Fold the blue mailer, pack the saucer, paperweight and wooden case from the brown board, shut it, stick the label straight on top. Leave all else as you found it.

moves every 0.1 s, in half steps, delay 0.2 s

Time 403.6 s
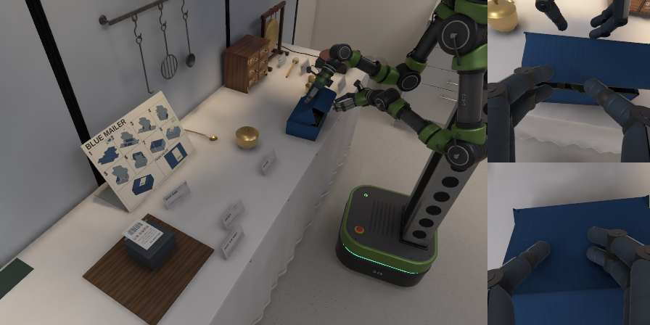C542 R577708595464592516540499592039t500471646i512528646m488527647e685686606 L605705581421549535540500591032t500525645i512476646m488476646e687679469

Rm500505500 L484542563
L481562538
L484574518
Rm500501500 L484570511
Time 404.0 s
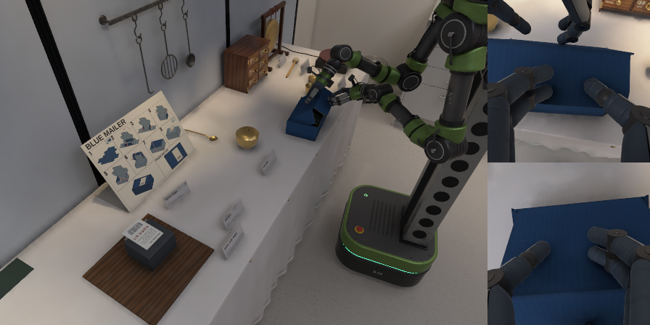C542 R578709596463591517540499592040t500471646i512528646m488529647e687686606 L603709596420550535540500592033t500525645i512476646m488475646e677685481

Rm500499500 L481554508
Rm500497500 L481532508
hold
hold
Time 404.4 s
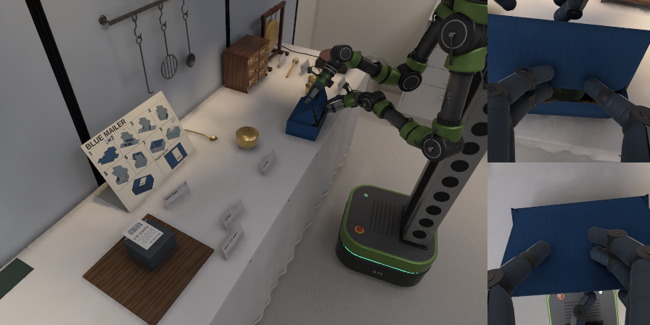C542 R578709596463591517540499592040t500471646i512528646m488530647e687686606 L600719598420550535540500592032t500525645i512477646m488476646e676686485

Li500498501
hold
hold
R507504498500500503500 L503504500i500497502
R514512495501500506500 L506510499
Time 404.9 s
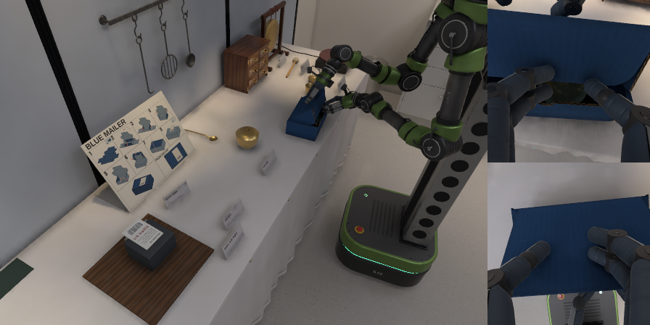C542 R578709596463591517540499592039t500471646i512528646m488528647e687686606 L599721598420550535540500592032t500525645i512477646m488476646e675686486

R518520493500500503500 L508514496
R519524492498500496500 L508514496
R519530492495500491500 L508510496500500500500i500497501
R517532491494500488500 L510510497i500497501
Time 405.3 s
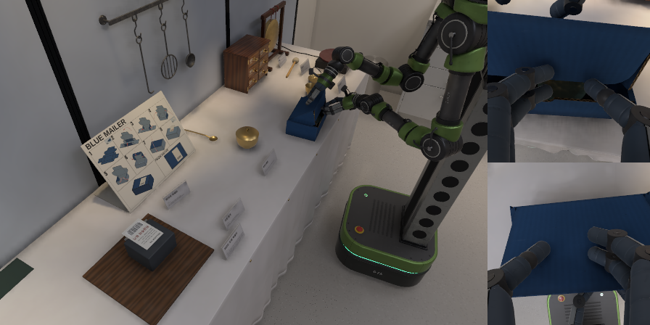C542 R579710595461591517540500592039t500471646i512528646m488528647e689687606 L600723598421550535540500592032t500525645i512476647m488476646e675686486

R517534491494500488500 L510510497
R517534491494500488500 L509508495
R519536492493502487500 L509498485498500499500
R519538492494502485500 L510482470
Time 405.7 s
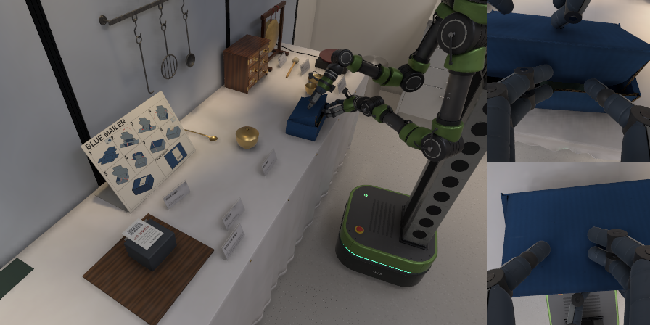C542 R582716594467593515540500592039t500471646i512528646m488528647e690687606 L602726597421550535540500592033t500525645i512475647m488476646e675686484

R519540492494502485500 L514462443496500495500i500498500
R517540491493500487500 L515446418496500492500
R512534494493500489500 L511450407494500488500i500500499
R508526496 L499460410495496486500
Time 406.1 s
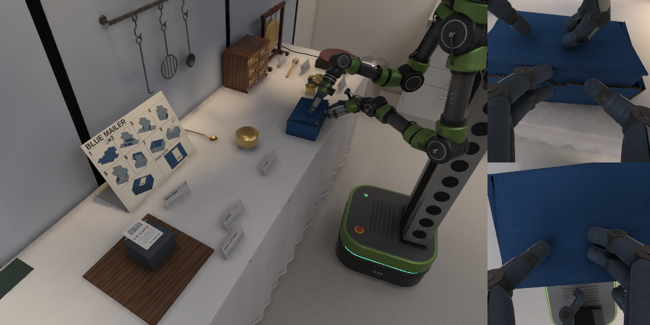C542 R584721593474596512540499591039t500471646i512528646m488527646e689687606 L603723591422552534540500592033t500525645i512474647m488476646e678685481

R506518499 L471482427492486484500i500502499
R503512500 L441504439490474480500i500501500
R503508500 L414524448488464476500
R502502501 L397536450487458475500
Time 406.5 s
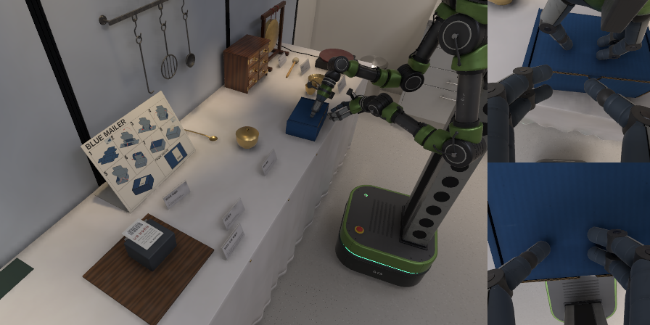C542 R585725592478597510540500592039t500471646i512528646m488527646e689687606 L600717576426561527534500594033t500525645i512475646m488476646e688682475

R502488501m500501500 L390538446486456472500
R502472501 L389536437486456472500
R505450506500500503500 L395528426489454471500
R512434517504500508500 L400522417491454473500
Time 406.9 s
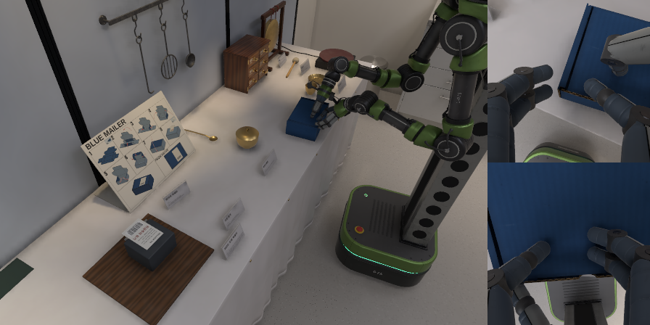C542 R585725592478597510540500592039t500471646i512528646m488528646e690687606 L585723568432573508514503599033t500525645i512475646m488476646e685685485

R523428538508500516500 L405518411492454474500
R536430561512498527500 L407516408492454474500
R544432577514498534500 L412512401492452474500
R550432586516498538500 L418506396494452472500
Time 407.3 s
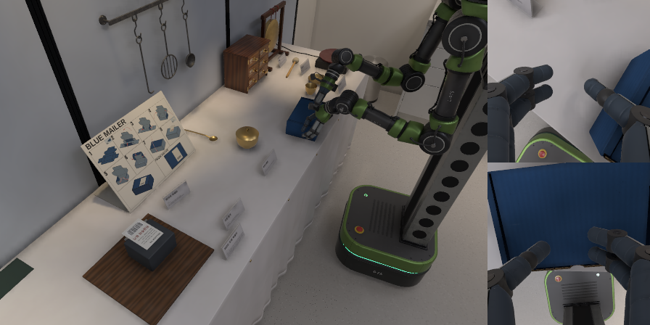C542 R588713598470595513540500592039t500471646i512528646m488528646e694688607 L567728551447584486486508599033t500525645i512475646m488476646e674688500

R551432588518498539500 L427500388495452474500
R553432589518498539500 L434498383497454475500
R551434588518498539500 L439496379497454475500
R548436582517498536500 L443492378497452475500
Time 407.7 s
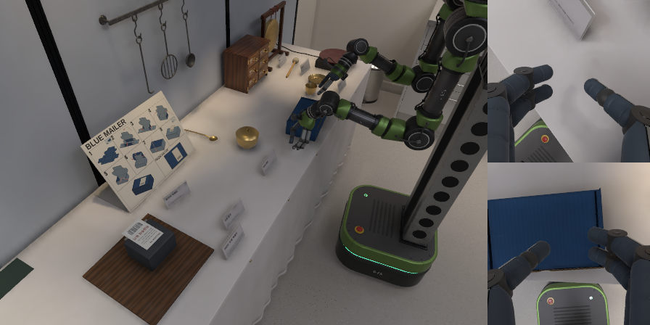C542 R594703611452586519539501592039t500471646i512528646m488528646e705689607 L555729535464589473464514592033t500525645i512475646m488476646e664689505

R539448568515498529500 L451488376497452475500
R528462549511500521500 L460484373498452476500
R516478528 L471482371498452476500
L478478369500452477500
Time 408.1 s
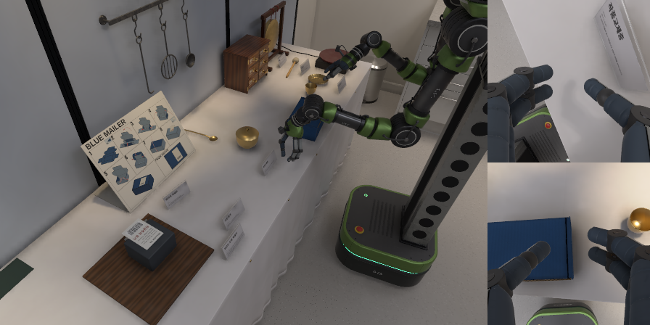C542 R601693624436573525537500593039t500471646i512528646m488528646e718688604 L547728514487593465443521579033t500525645i512475646m488476646e650687507

R505496504502500501500 L483476368500452477500
L486474368499454479500
L494470367500452477500
L502468367502452478500
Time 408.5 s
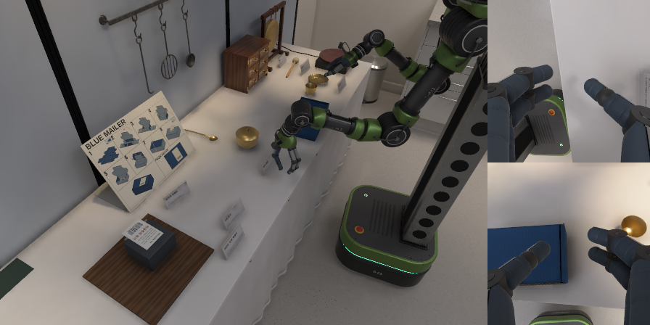C542 R602691627434570527537500593039t500471646i512528646m488528646e720688602 L543725489512593466425531559033t500525645i512475646m488476646e634683502

L512462370502452478500
L519460371503452480500
L525458373503452480500
L530456374502452481500
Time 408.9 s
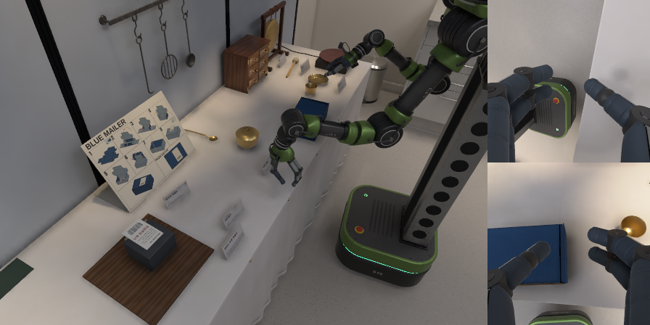C542 R602691626434570527537500593039t500471646i512528646m488528646e720688602 L544720470530591472417540540033t500525645i512475646m488476646e626680497

L533454376502454481500
L539452378503452480500
L546450381505452481500
L553446386505452481500
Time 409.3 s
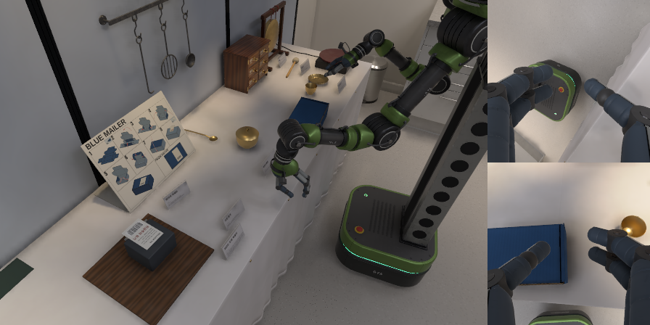C542 R602691626434570527537500593039t500471646i512528646m488528646e720688602 L549713449546587485414549517033t500525645i512475646m488476646e619674487

L559444391505452481500
L562442394505452481500
L565442396505454481500
L563444399503456482500
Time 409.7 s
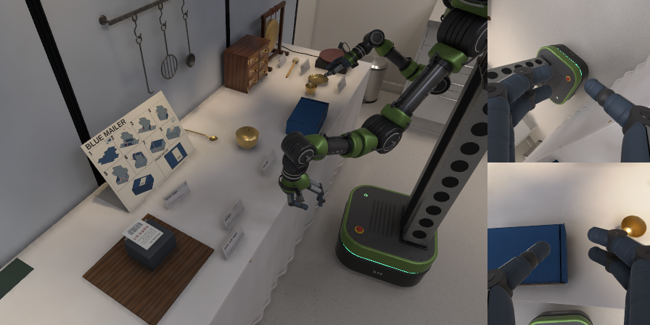C542 R602691626434570527537500593039t500471646i512528646m488528646e720688602 L558705431558582503419558495033t500525645i512475646m488476646e614667475

L554454418503464487500
L539464439503472490500
L523478467
hold
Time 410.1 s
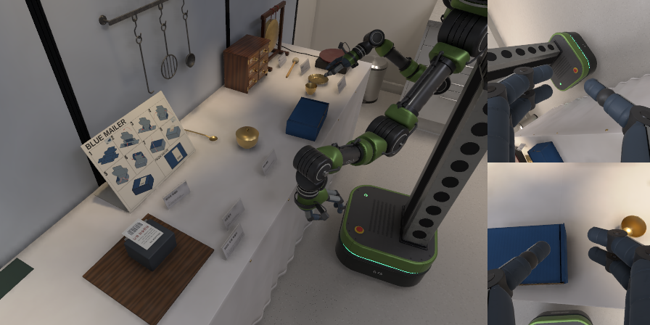C542 R602691626434570527537500593039t500471646i512528646m488528646e720688602 L569696414563575521429566477033t500525645i512475646m488476646e613658460

R502500501
hold
hold
hold
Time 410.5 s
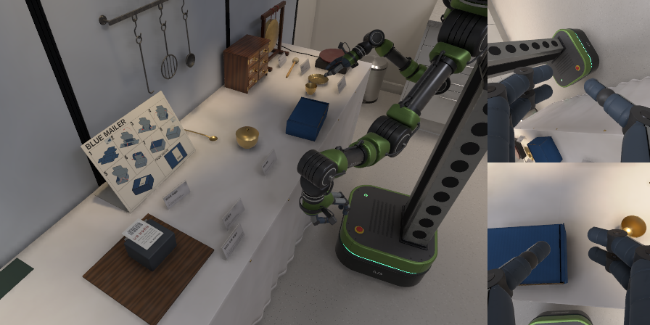C542 R602691626434570527537500593039t500471646i512528646m488528646e720688602 L570694413563574523430567475033t500525645i512475646m488476646e612657459

L504498501
hold
R503500502
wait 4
B499503498
L502498501 B498507495
R503498500 B497513491
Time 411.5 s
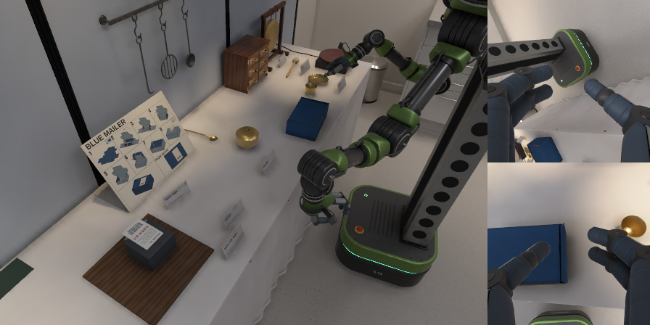C542 R602691626434570527537500593039t500471646i512528646m488528646e720688602 L570694412563574523430567475033t500525645i512475646m488476646e612657459

B496518487
B495524483
B494528479
B493533475
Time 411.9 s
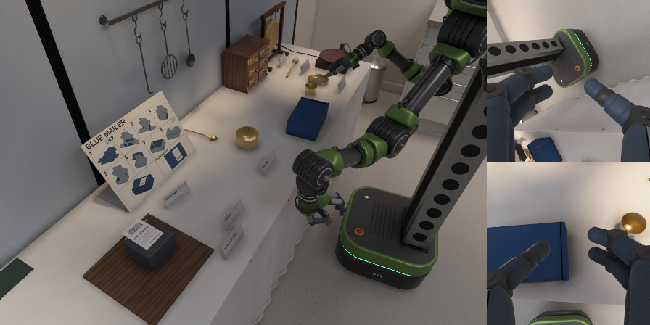C542 R604691624434570529540500592039t500471646i512528646m488528646e721688594 L565694411564574521429567477033t500525645i512475646m488476646e608657455

B492538472
B491542469
B490546466
B489550463
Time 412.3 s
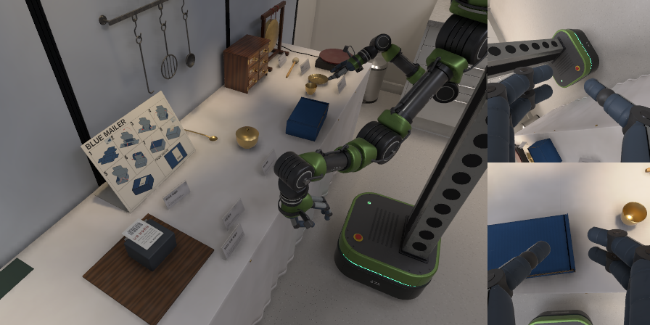C542 R607691616437570534547500588039t500471646i512528646m488528646e722688577 L552694407565574516428567482033t500525645i512475646m488476646e598657447

B489554461
B489557459
B488560456
B487562454
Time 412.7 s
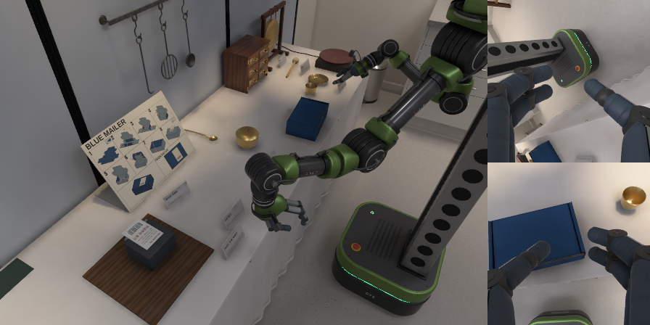C542 R611691607440570540555500583039t500471646i512528646m488528646e721688559 L536694403566574510426567489033t500525645i512475646m488476646e587657440

B487564453
B487566452
B487567451
B487568450
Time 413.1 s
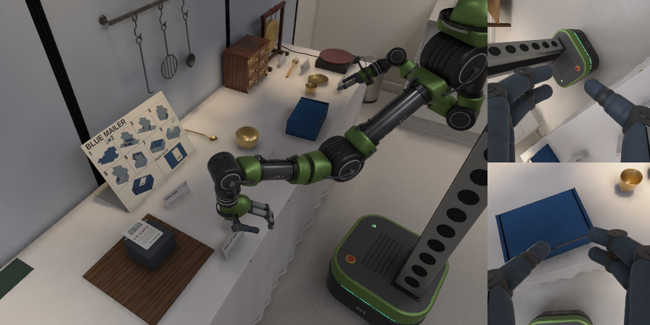C542 R614691592446570547566500575039t500471646i512528646m488528646e717688530 L513694401567574501426567499033t500525645i512475646m488476646e568657431

B487568450
B487569450
B487568450
B487567451
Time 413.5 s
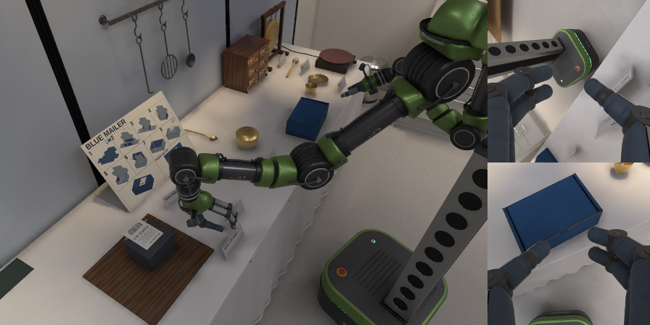C542 R615691575455570555577500563039t500471646i512528646m488528646e705688493 L484694403566574490427567512033t500525645i512475646m488476646e540657422

B487565452
B487564453
B487562454
B488560456
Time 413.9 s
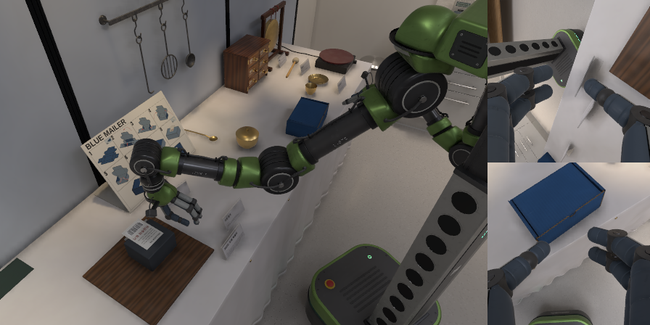C542 R614691559463570561586500552039t500471646i512528646m488528646e691688465 L459694408564574480429567522033t500525645i512475646m488476646e518657419

B489556459
B489553461
B489549464
B490546466
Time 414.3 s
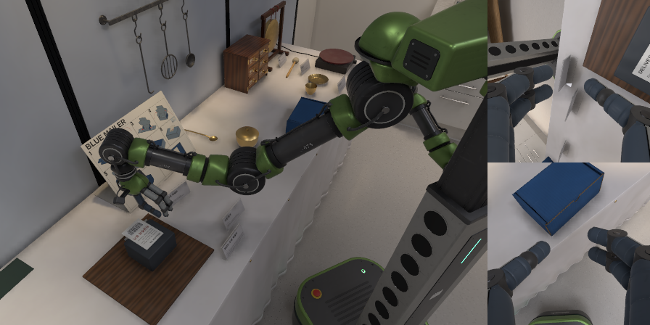C542 R611691547470570565591500542039t500471646i512528646m488528646e680688448 L440694414561574473432567530033t500525645i512475646m488476646e503657419

B491541470
B492537473
B493532476
B494528479
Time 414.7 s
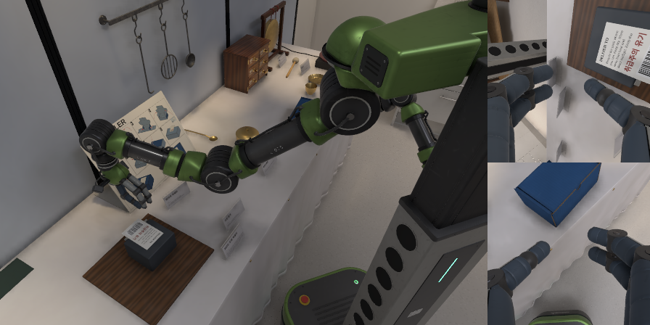C542 R608691537477570568595500532039t500471646i512528646m488528646e666688431 L424694422558574467436567537033t500525645i512475646m488476646e487657420

B495523483
B496517488
B497512492
B499506495
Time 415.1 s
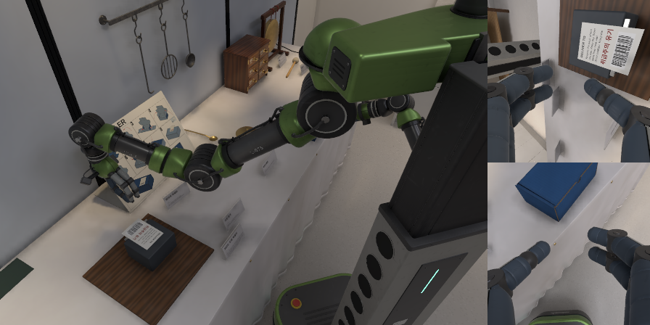C542 R605691531482570569597500526039t500471646i512528646m488528646e656688422 L415694428556574463438567541033t500525645i512475646m488476646e477657422

hold
hold
hold
hold
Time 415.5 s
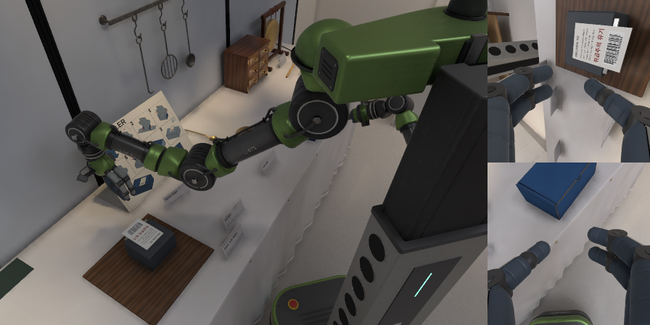C542 R604691529483570569597500524039t500471646i512528646m488528646e654688420 L412694430556574462439567542033t500525645i512475646m488476646e475657423

hold
hold
hold
hold
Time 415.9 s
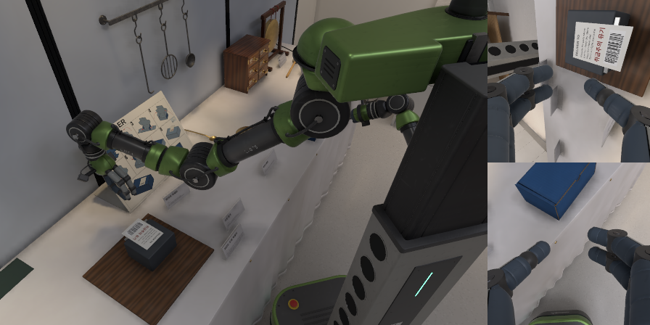C542 R605691529483570569597500525039t500471646i512528646m488528646e654688420 L413694430556574462439567542033t500525645i512475646m488476646e475657423

L495496491
L482496481500498500500
L463496463500496500500
L450498454500494500500
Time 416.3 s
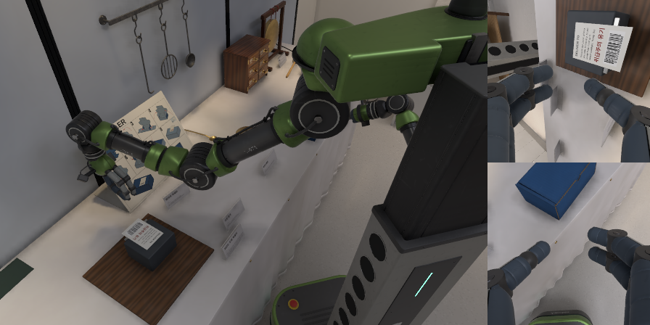C542 R605691529483570569597500525039t500471646i512528646m488528646e654688420 L412694429556574462439567542033t500525645i512475646m488476646e475657423

L451496455
L464496465502496501500
L482496478
hold
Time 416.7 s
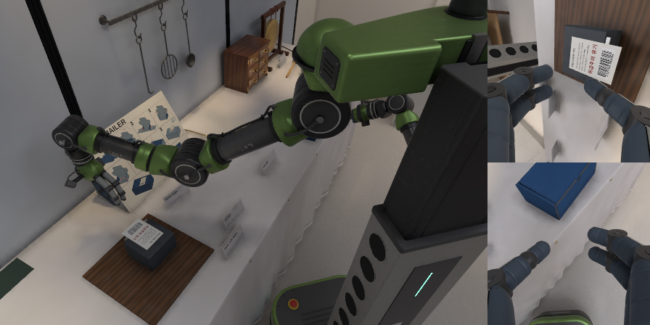C542 R604691529483570569597500525039t500471646i512528646m488528646e654688420 L404694422557574464438567540033t500525645i512475646m488476646e468649419

L499498494499500502500
hold
hold
hold
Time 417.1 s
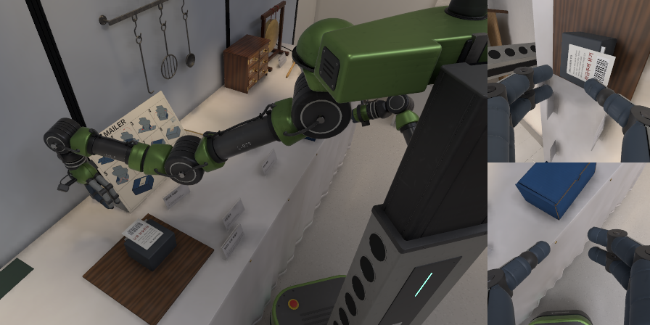C542 R605691529483570569597500524039t500471646i512528646m488528646e654688420 L402694420557574465437567539033t500525645i512475646m488476646e467648419

hold
hold
L506496499
hold
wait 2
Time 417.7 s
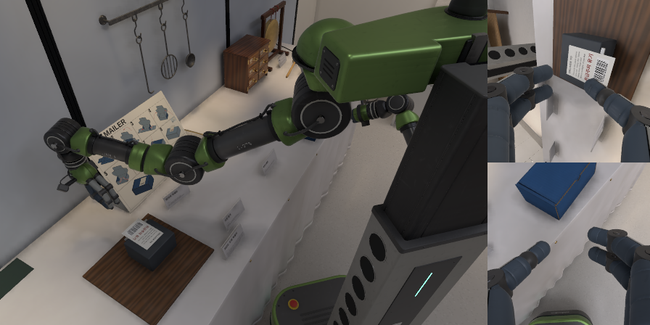C542 R604691529483570569597500525039t500471646i512528646m488528646e654688420 L402694420557574464437567539033t500525645i512475646m488476646e467648419

L505510504
L507526511
L510554523
L512576530
L514592534
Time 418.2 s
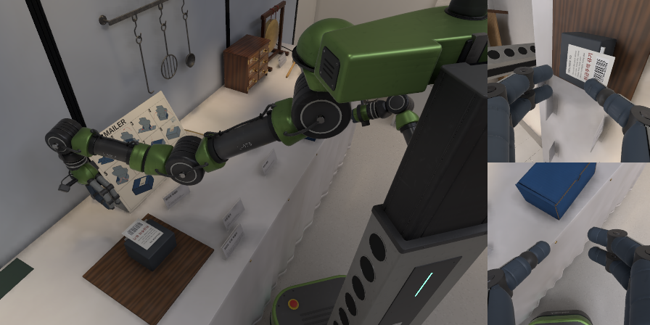C542 R605691529483570569597500525039t500471646i512528646m488528646e654688420 L403696422557574464437567539033t500525645i512475646m488476646e467649419

L516598532
L515592519502500501500
L515584507
L519570495
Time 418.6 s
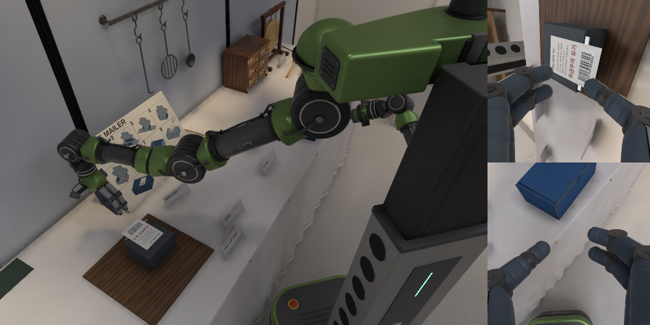C542 R604691529483570569597500525039t500471646i512528646m488528646e654688420 L404710427557574464437567539033t500525645i512475646m488476646e468649422

L525556487
L528542484
L525530484
L519518489
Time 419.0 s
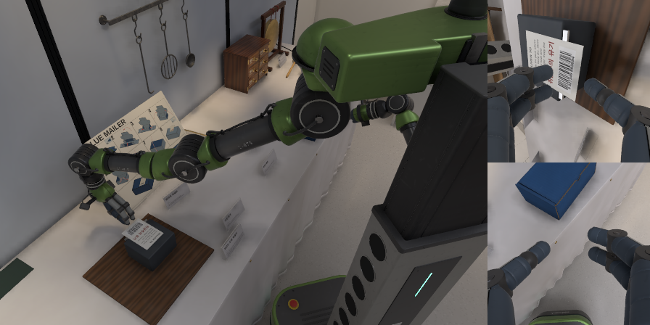C542 R604691529483570569597500525039t500471646i512528646m488528646e654688420 L408724427557574465437567539033t500525645i512475646m488476646e470652421

L511508493
hold
hold
hold
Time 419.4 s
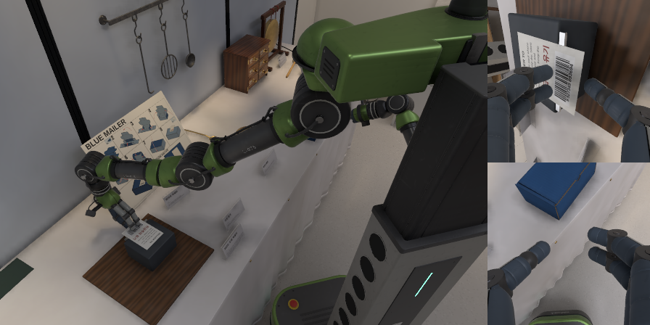C542 R605691529483570569597500524039t500471646i512528646m488528646e654688420 L410727425557574465437567540033t500525645i512475646m488476646e473655420

Lt500496500i500505500m500504500
hold
Lt500496500i500505500m500504500
Lt500496500i500505500m500504500
Lt500496500i500505500m500504500
Lt500496500i500505500m500504500
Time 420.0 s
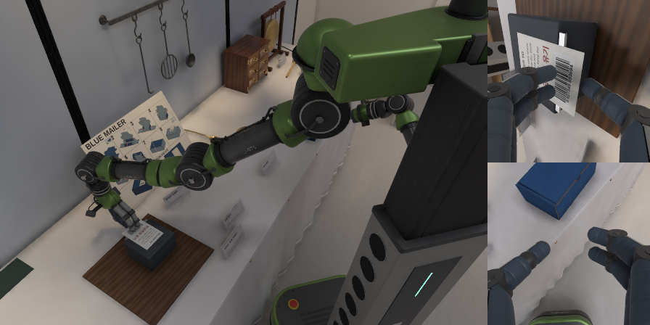C542 R605691529483570569597500525039t500471646i512528646m488528646e654688420 L410727425557574465437567540024t500521645i512480646m488480646e473655420

Lt500496500i500505500m500504500
Lt500496500i500505500m500504500
Lt500496500i500505500m500504500
Lt500496500i500505500m500504500
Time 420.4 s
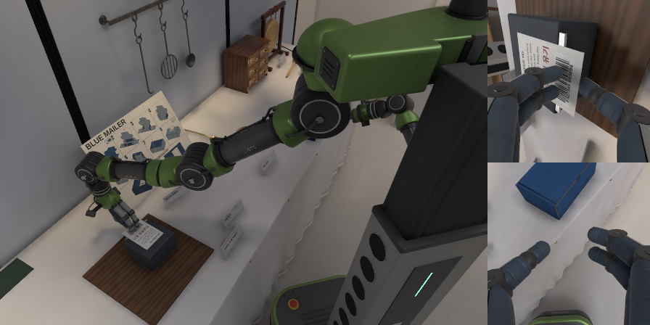C542 R604691529483570569597500525039t500471646i512528646m488528646e654688420 L410727425557574465437567540015t500517645i512485647m488484646e473655420

Lt500496500i500505500m500504500
Lt500495500i500500499m500504500
Lt500501500i500500499m500504500
Lt500501500m500502500
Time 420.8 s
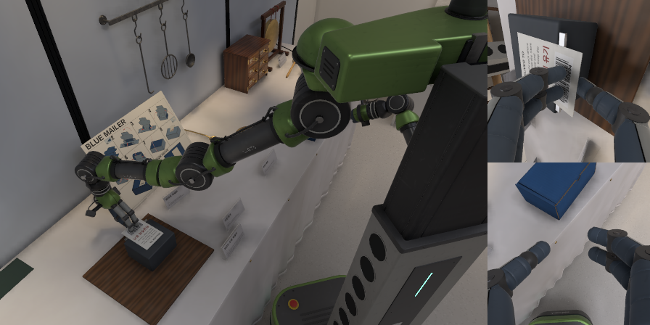C542 R605691529483570569597500525039t500471646i512528646m488528646e654688420 L410727425557574465437567539007t500513646i512489648m488489646e472655420

Lt500495498i500505499m500502499
Lt500492497i500506498m500504498
L504494498
L504486498
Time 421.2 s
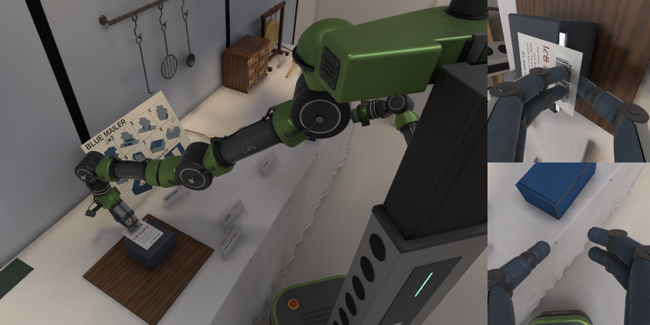C542 R605691529483570569597500525039t500471646i512528646m488528646e654688420 L410727425557574465437567540006t500512646i512489647m488489647e472655420

L506474495
L511462493i500506498m500504498
L515450491t500496498i500506498m500504498
L519442489502500501500t500496498
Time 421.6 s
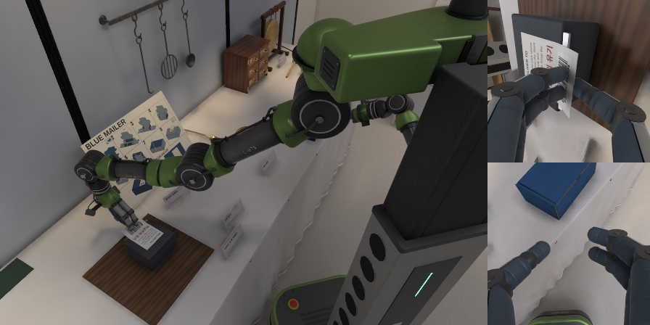C542 R604691529483570569597500525039t500471646i512528646m488528646e654688420 L410725425557574465437567539001t500508644i512491646m488491646e473656420

L522434484505500506500t500495498i500505498m500504499
L526424482511500516500t500495498i500505498
L531416483514500524500
L534412489518500529500i500505498m500505498
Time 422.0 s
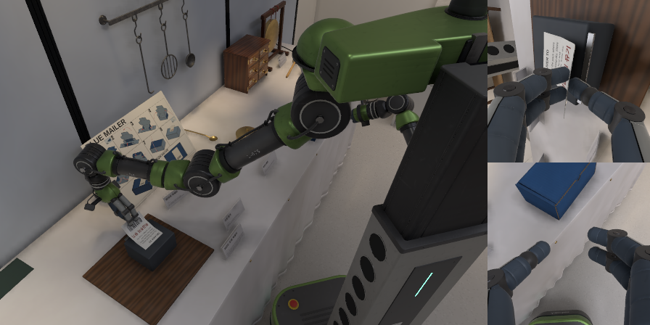C542 R604691529483570569597500524039t500471646i512528646m488528646e654688420 L413717423556576465436565540000t500507643i512493645m488492645e478661419

L536422505515510527500
L540440531508528519500
L543462561500550513500
L547480592493568509500
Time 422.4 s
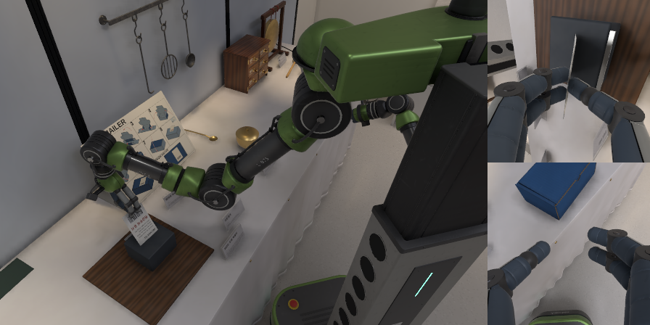C542 R605691529483570569597500524039t500471646i512528646m488528646e654688420 L418702422541587472427549548000t500507643i512493645m488492645e490672416

L554492613488578509500
L560496622487582510500
L565496621487584510500
L571494618487584510500
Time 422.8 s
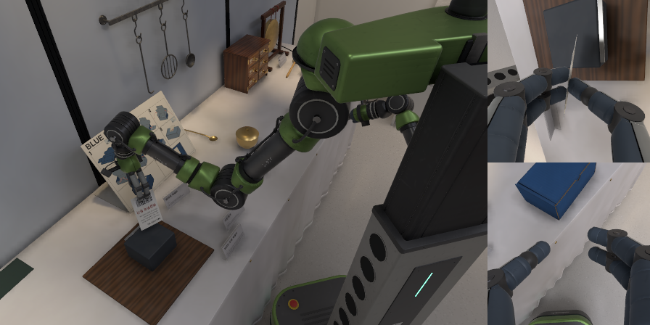C542 R604691529483570569597500524039t500471646i512528646m488528646e654688420 L425699438521587456447548570000t500507643i512493645m488492645e499676423

L573494615487584510500
L577492613489584511500
L582492609489582511500
L586490605490582513500
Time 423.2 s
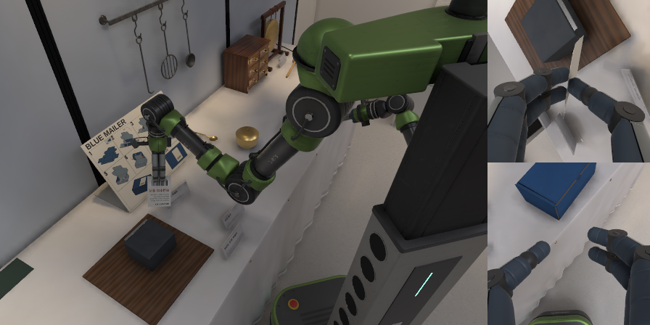C542 R605691529483570569597500524039t500471646i512528646m488528646e654688420 L434698455495584447478551583000t500507643i512493645m488492645e507678429

L590492600490580513500
L595492593490580513500
L599492591490580513500
L602492587490578513500
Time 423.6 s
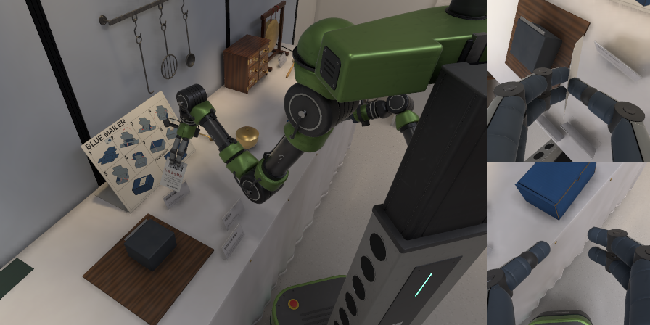C542 R605691529483570569597500524039t500471646i512528646m488528646e654688420 L448697476460579452518558580000t500507643i512493645m488492645e521682431

L606492582490578513500
L609492574492576514500
L614492568492576514500
L616492562492574514500
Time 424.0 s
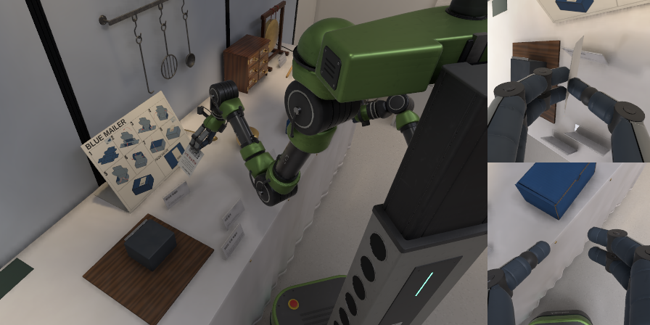C542 R605691529483570569597500524039t500471646i512528646m488528646e654688420 L463695489439573469544564564000t500507643i512493645m488492645e528684430

L618492556492574514500
L620494550493574515500
L623496544495572514500
L625496538495572514500
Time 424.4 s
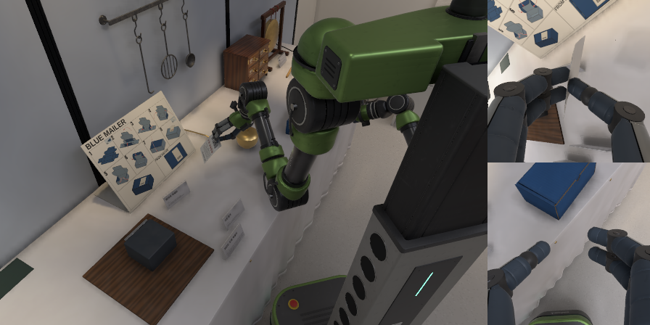C542 R605691529483570569597500524039t500471646i512528646m488528646e654688420 L481694502425566495560571537000t500507643i512493645m488492645e536686426

L628496531493572515500
L628496524495572516500
L629496516496572515500
L629498509496570515500
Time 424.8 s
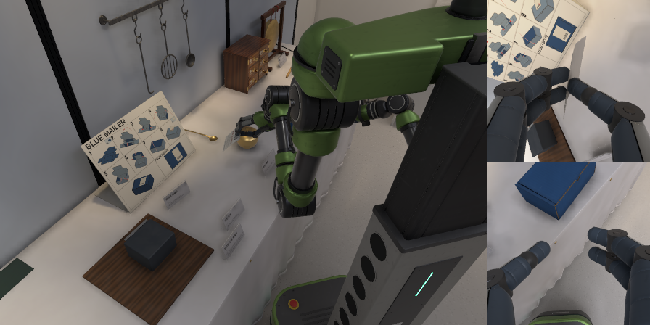C542 R605691529483570569597500524039t500471646i512528646m488528646e654688420 L505693510425559529563578503000t500507643i512493645m488492645e542688417

L628498501496570515500
L630498495497570518500
L628498488498570516500i500506498
L627498480499568517500
